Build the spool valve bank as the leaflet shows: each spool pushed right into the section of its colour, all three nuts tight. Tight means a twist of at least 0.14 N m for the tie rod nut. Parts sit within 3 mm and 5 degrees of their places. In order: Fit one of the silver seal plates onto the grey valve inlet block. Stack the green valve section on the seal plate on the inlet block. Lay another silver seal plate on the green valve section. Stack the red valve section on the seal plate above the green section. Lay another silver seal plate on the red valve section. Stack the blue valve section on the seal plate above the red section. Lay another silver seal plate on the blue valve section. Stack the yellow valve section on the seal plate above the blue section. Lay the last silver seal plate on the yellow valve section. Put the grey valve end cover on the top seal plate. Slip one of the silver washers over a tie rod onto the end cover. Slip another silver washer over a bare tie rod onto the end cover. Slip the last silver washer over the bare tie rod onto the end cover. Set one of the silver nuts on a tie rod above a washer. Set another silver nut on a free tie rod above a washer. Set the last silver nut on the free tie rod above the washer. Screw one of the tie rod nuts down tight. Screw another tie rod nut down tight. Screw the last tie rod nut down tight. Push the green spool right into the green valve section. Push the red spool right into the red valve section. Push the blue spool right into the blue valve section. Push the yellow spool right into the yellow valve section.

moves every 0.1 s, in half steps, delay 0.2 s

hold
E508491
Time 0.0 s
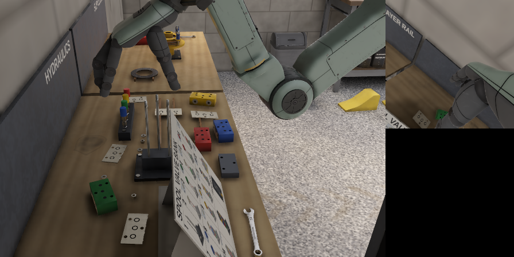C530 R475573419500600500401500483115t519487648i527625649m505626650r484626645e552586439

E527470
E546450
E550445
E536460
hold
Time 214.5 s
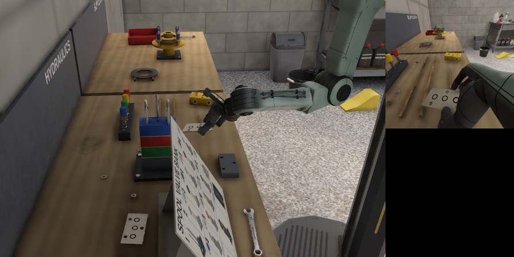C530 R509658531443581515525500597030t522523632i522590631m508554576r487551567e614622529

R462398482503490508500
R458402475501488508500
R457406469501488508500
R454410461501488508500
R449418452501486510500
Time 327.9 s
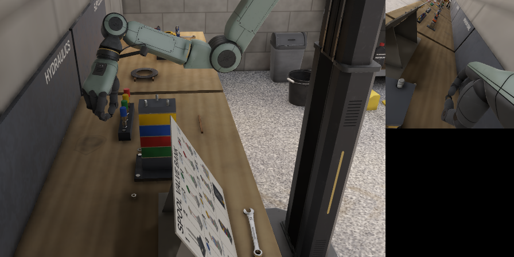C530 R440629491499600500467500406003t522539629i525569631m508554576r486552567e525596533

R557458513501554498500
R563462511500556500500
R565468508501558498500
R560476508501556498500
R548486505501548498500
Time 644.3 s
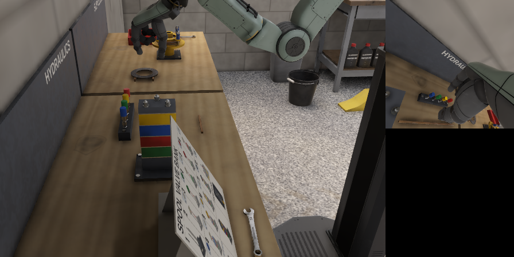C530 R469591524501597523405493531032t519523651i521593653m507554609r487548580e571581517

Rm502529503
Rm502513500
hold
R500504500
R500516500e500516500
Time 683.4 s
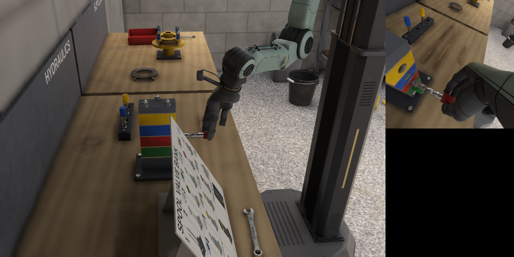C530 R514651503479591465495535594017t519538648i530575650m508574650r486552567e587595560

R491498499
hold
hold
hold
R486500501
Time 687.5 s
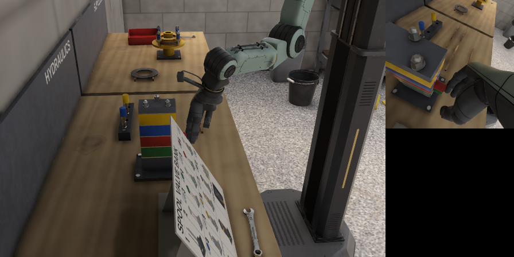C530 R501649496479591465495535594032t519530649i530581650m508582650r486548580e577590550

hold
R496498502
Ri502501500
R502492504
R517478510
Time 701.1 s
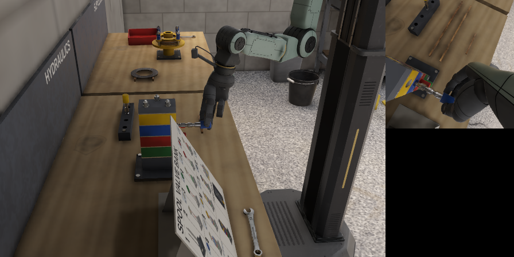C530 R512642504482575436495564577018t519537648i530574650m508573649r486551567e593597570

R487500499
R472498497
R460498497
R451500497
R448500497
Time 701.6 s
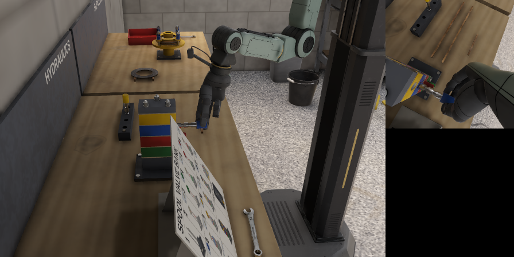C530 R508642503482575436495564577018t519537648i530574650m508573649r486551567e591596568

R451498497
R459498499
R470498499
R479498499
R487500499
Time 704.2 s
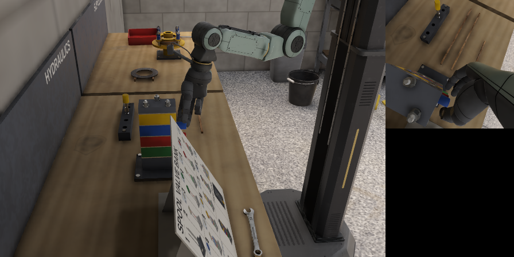C530 R495639505484575436494564577042t520527649i532592650m508585649r487548579e581594564

R484492528520450486500
R476496532522446487500
R473498533522444490500
R473498533526446492500
R473500533526446495500
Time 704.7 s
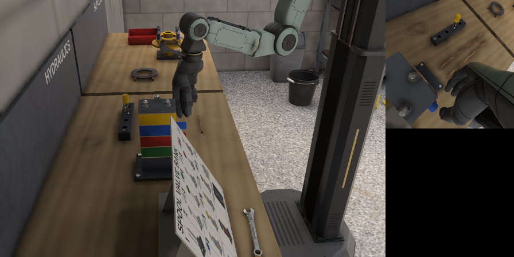C530 R495636513516584448468554578038t520527649i531585650m508585649r486549580e573592561

R469504533526446495500
R469504533526446495500
R467504532527446497500
R470504531529446498500
R470504531530446501500
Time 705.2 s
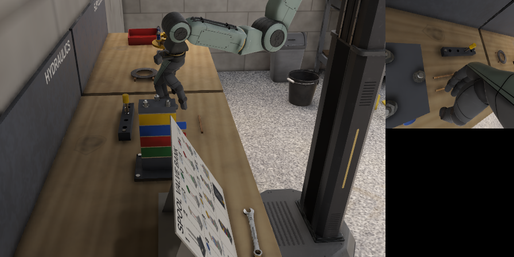C530 R488637524541590485433540563038t520527649i531585650m508585649r486549580e562587556

R471506529531448502500
R471508529531448502500
R470508531530448504500
R472508532531448507500
R473508533533448508500
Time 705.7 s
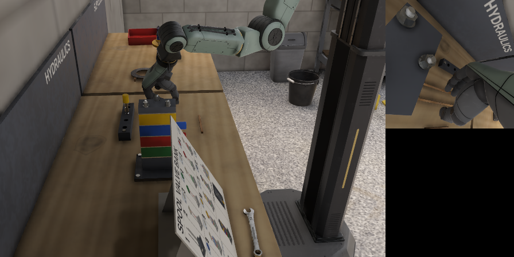C530 R479638535537587532409527531038t520527649i531585650m508585649r486549580e560585554

R476510532533450510500
R475510534534452513500
R474510536533450515500
R474510536532450517500
R475510539533452519500
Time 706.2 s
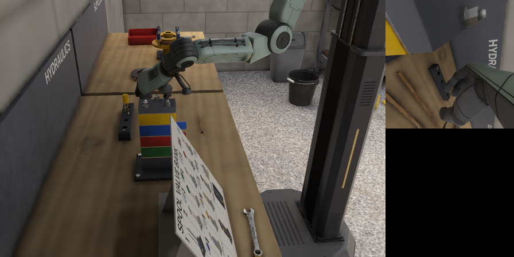C530 R469639546506572569402516492038t520527649i531585650m508585649r486549580e568589557

R474510540531452523500
R471510541527454525500
R472510539525456524500
R475508539521462524500
R476508537516466524500
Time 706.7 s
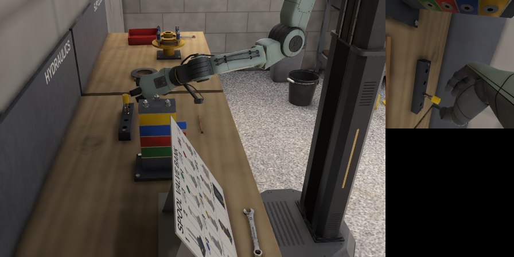C530 R459640557461546580412508452038t520527649i531585650m508585649r486549580e582595567

R477506531512470519500
R479506527506480513500
R480504526504488509500
R479502525503490506500
R477500523502490508500
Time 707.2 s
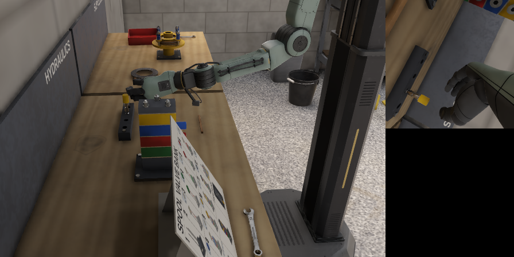C530 R451641566432525569429502430038t520527649i531585650m508585649r486549580e588596573

R474502529503490506500
R460502539
R450504545
R459516534
R478524517
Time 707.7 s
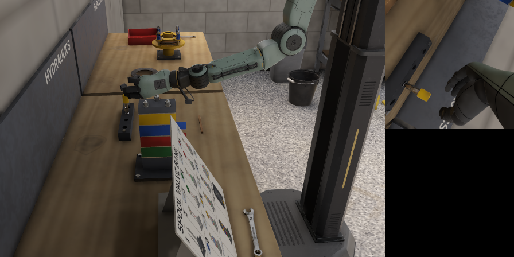C530 R443641573426519564435500424038t520527649i531585650m508585649r486549580e584596574

R492514505
hold
hold
hold
R500518500
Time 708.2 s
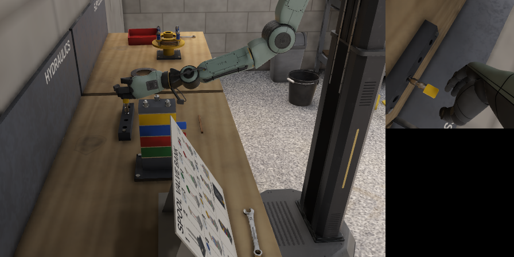C530 R437645578426519564435500424038t520527649i531585650m508585649r486549580e576594574

R500534500
R502538501
R502536501
R502534501498500499500
R500526500
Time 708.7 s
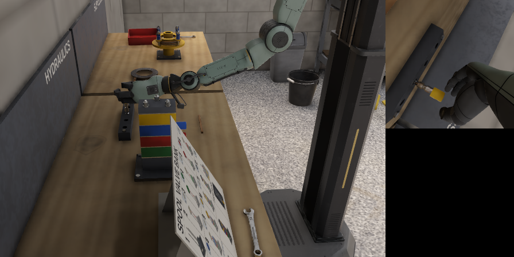C530 R437650578426519564435500424038t520527649i531585650m508585649r486549580e573593574

R500516500
hold
hold
hold
Rt500503500i500496500m501497500
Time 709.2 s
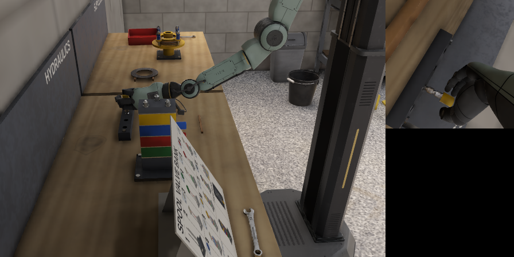C530 R437656578426519564435500424038t520527649i531585650m508585649r486549580e569592574

Rt500505500i500495500m501496500
Ri500495500m500496500
Rt500504500i500495500m500496500
Rt500504500i500495500m500496500
Rt500504500i500495500m500496500
Rt500504500i500494500m500496500
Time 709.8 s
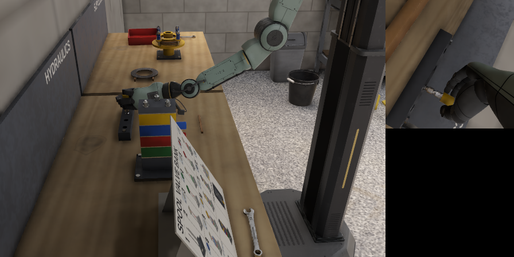C530 R437656578426519564435500424028t520532649i531579650m508580649r486549580e569592574

Rt500499500i500499500m500496500
Rm500496501
Rt500502499i500498499m500501500
Rt500512497i499493498m500497498r500500499
Rt501521494i498489497m499493496r500500496
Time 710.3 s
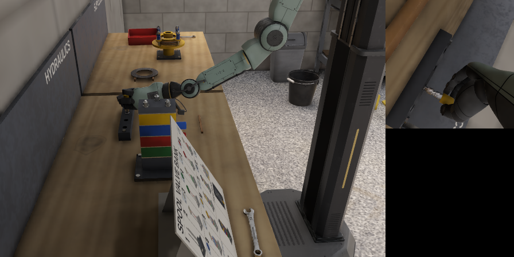C530 R437656578426519564435500424022t520534649i531575651m508575650r486549580e569592574

Rt502527491i498485495m499489495
R500500500t503525492r500500496
R500494500r500500497
R500482500r500500497
R500464500r500501497
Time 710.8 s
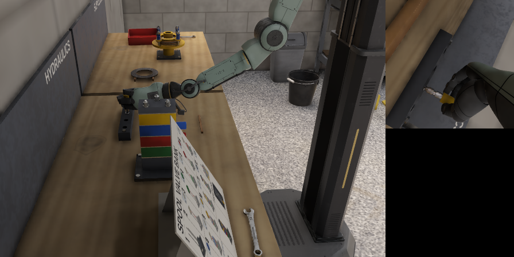C530 R437656578426519564435500424018t520537648i531574650m508574649r486549575e569592574

R500450500
R502444501r500501497
R502448501
R500460500r500501497
R498478499
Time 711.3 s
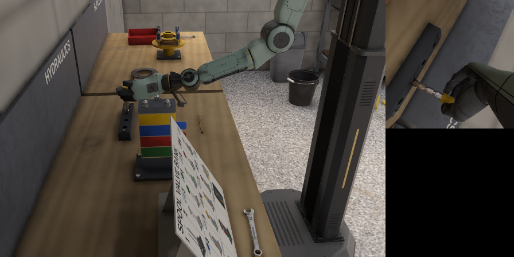C530 R437648578426520564435500424018t520537648i532574650m508574649r486550571e576594574

hold
R501498498
hold
hold
R519502495500502500500
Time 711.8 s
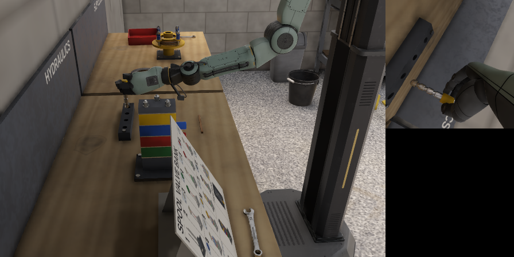C530 R437641578426520564435500424018t520537648i532574650m508574649r486551568e578595575

R538504490499504497500
R538502490498508496500
R526498492496510495500
R517500491495512492500
R511500493495512492500
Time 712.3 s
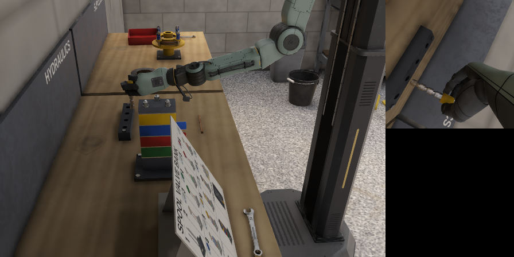C530 R443642577428521566432500426018t520537648i532574650m508574649r486551568e584596575

R511500493495512492500
R516500493496512491500
R516500493496512491500
R517498491492516490500
R528496484485528486500
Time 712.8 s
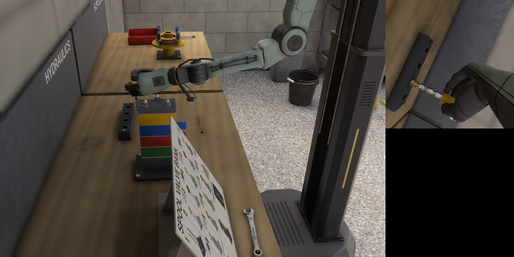C530 R448642575438530573425503434018t520537648i532574650m508574649r486551568e586596573

R538496478477538480500
R543498474472544477500
R544496473469548477500
R545494471467552481500
R544494473466552482500
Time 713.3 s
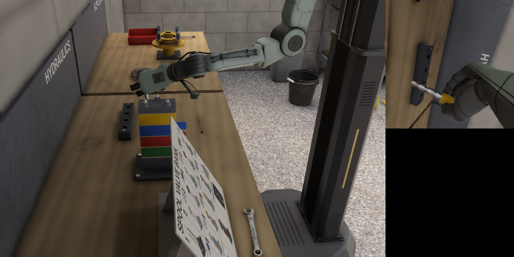C530 R458643571466550579410507457018t520537648i532574650m508574649r486551568e583595570

R543494474466552487500
R543494474465552489500i497485495r500501499
R543494474464552490500
R541492473465554493500
R543494474466556494500
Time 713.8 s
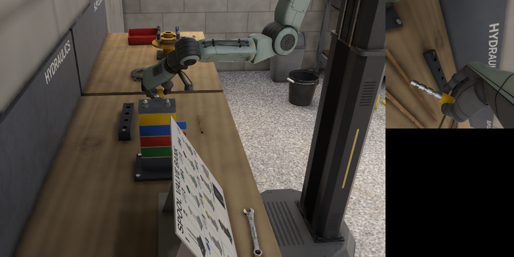C530 R472643562511576564401515500018t520537648i532573650m508574649r486551568e574593565

R543492474468554495500
R543492474467554497500
R544494473468556500500
R545494471469556501500
R546494469468556502500
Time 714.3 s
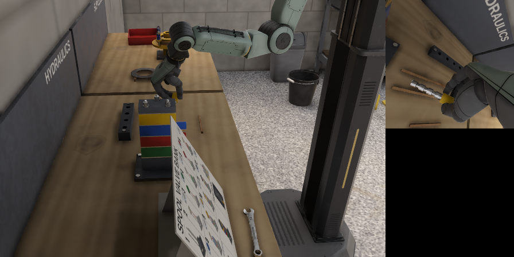C530 R486642553538590523412526541018t519537648i531573650m508574649r486552567e571592564

R547494467468556502500
R548494466470556503500
R546492462472558504500
R548492459471558506500
R550492455472556509500
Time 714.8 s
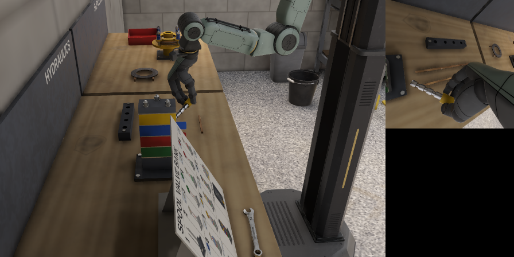C530 R499641541535590476441541569018t519537648i531573650m508574649r486552567e578594568

R550492451473556510500
R547490449475554511500
R546488446478552513500
R544486438482544510500
R543484428488536509500t504524492i497484494
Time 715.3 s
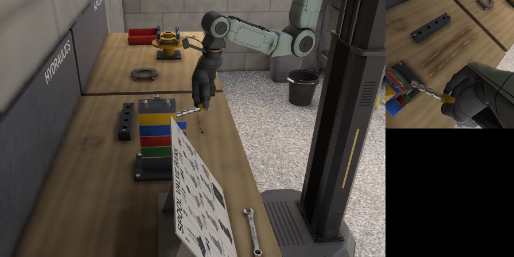C530 R510638528508583444474556579018t519537648i531573650m508574649r486552567e594597573

R533482429491522507500
R520484438
R499488455
R479494476
R477496491
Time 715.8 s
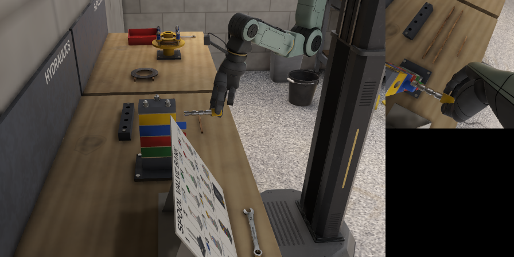C530 R521633508481575436495564577018t520537648i531573650m508573649r486552567e599597574

hold
hold
hold
R497498501500502504500
R490498501
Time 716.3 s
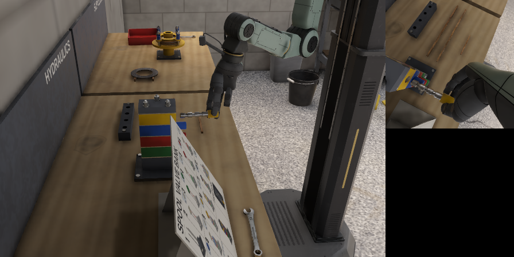C530 R517632504482575436495564576018t520537648i531573650m508573649r486552567e595597571

R490498501501502503500
R491500499
R491500499
R491498499
R491498499
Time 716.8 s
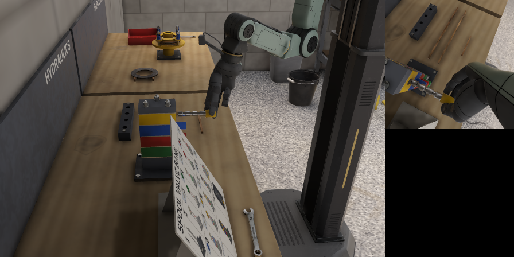C530 R515632504479574436494564577018t520537648i531573650m508573649r486552567e595597571

R491498499
R491498499m500491497
R491500499
R493500500
hold
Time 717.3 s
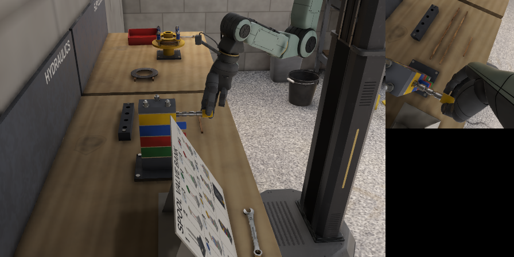C530 R513632504479574436494564577018t520537648i531573650m508573649r486552567e593597570

hold
hold
R488500500
R473500498
R457498498
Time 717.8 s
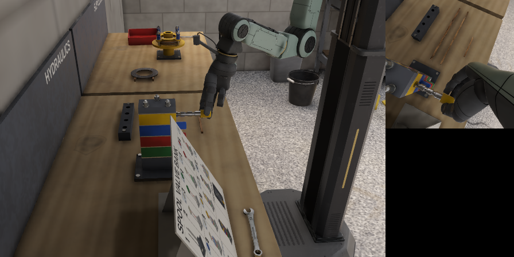C530 R511632504479574436494564577018t520537648i531573650m509573649r486552567e592597569

R450498498
R448498497
R451498497
R460498497
R470498499
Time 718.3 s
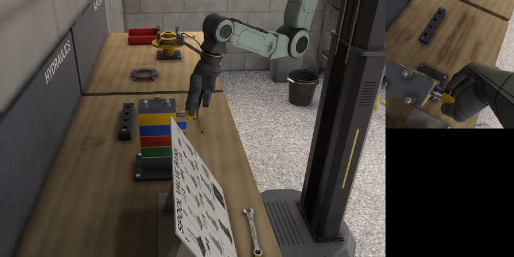C530 R499632503480574436494564576018t520537648i531573650m509573649r486552567e585595565

R481498500
R488498500
hold
hold
hold
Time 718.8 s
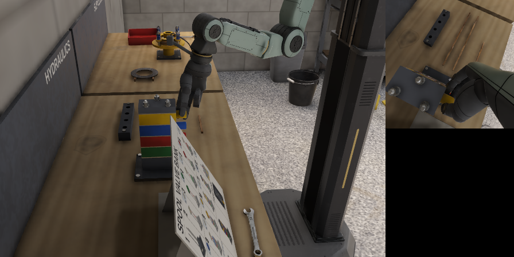C530 R493632503480574436494564577018t520537648i530573650m509573649r486552567e579594562

R497500501t502513497i499492498m499495499
Rt501500500i500500501m500499500
Rt500499500i500501500m500501500
hold
Rt500500499i500501499m500501499
Ri500502500m500501500
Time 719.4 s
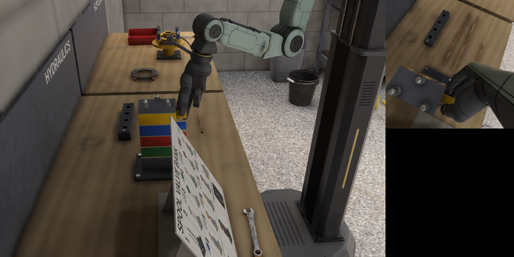C530 R493632503479574436494564577021t520534649i530574651m508574650r486552567e579594562

Rt500496500i500506500m500505500r500500501
Rt500495500i501509500m500506500r500498505
Ri501509500m500505500r500497508
Rt500499500i501508500r500497508
R507500500t500501500r500499506
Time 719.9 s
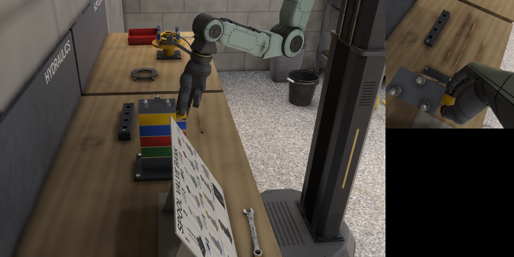C530 R493632503479574436494564577029t519531648i530578650m508579649r486551569e579594562

R524502503i501505501r500500504
R537502504i501501501r500500503
R543498502i500497500
R536492491i500496500
R519484479
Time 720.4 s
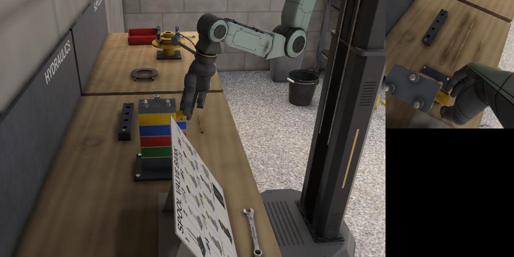C530 R496632503479574436494564577034t519530648i531586650m509581649r486548578e583595563

R504482474i500498500
R494486478
R493492489
R491496495
R491498499
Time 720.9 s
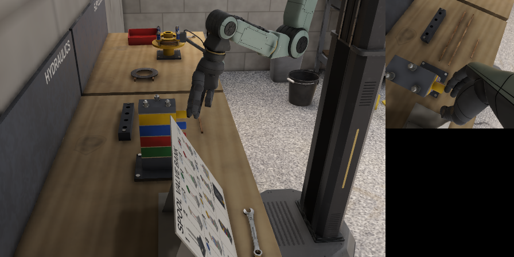C530 R502629499479574437494564577032t519530648i531582650m508581649r487548579e583595562

hold
hold
R494498499
R493498500
Ri501499500
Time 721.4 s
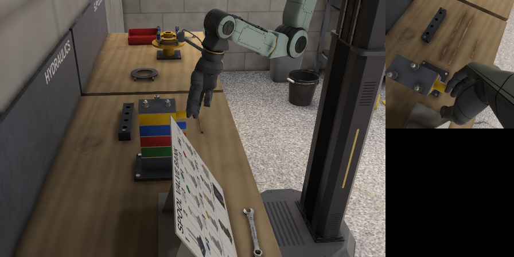C530 R501628498480575437495564577032t519530648i530582650m508581649r487548579e582594561

hold
R503492506
R519480518
R533480538
R541490557
R545498573
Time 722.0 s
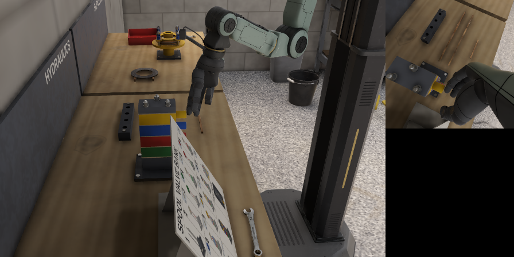C530 R502627499479574436495564577032t519530648i531581650m508581649r487548579e584595563

R547502586
R542504578
R534504560
R522502534
R509500512
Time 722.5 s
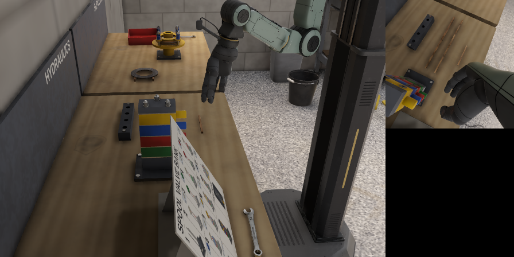C530 R515625520479574436494564576032t519530648i531581650m508581649r486548579e599597575

hold
hold
hold
hold
R500500500
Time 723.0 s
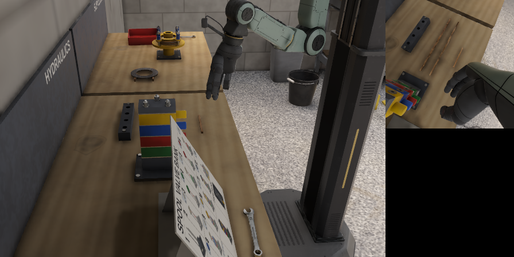C530 R518625524479574436494564577032t519530648i531581650m508581649r486548580e603597578

hold
hold
hold
hold
hold
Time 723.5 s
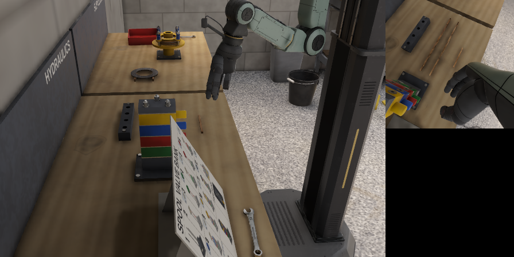C530 R518625524479574436494564577032t519530648i531581650m508581649r486548580e603597578

hold
hold
hold
hold
hold
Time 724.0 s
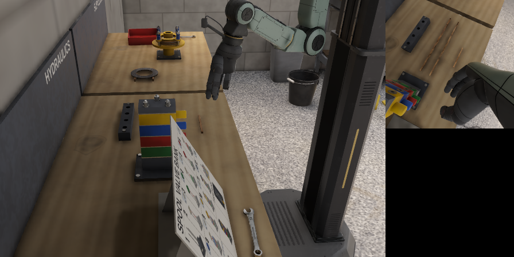C530 R518625524479574436494564577032t519530648i531581650m508581649r486548580e603597578

done
